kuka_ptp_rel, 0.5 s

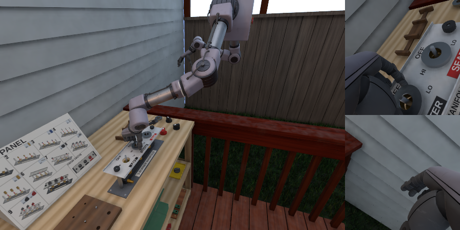R joints -13 21 129 14 -78 13, 399 -330 286, 0 0 -100, 100 0 0, 96, tips 15 -12 123, 26 105 124, 5 106 125, -16 106 122, -40 102 103. L joints -4 52 64 93 -51 -70, 361 597 126, 0 0 -100, -87 50 0, 33, tips 15 -12 124, 23 -76 126, 5 -45 63, -12 -43 55, -28 -40 51. Torso joints 692. Base. Camera -87 1185 686, 33 -80 -49, -93 -36 -4

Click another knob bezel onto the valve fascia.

R: PTP_REL {A1 -0.03, A2 0.08, A3 0.01, A4 0.04, A5 0.02, A6 0.05}
L: PTP_REL {A1 0.02, A2 0.03, A3 0.03, A4 0.00, A5 -0.04, A6 0.05}
L: GRIP(18.2)
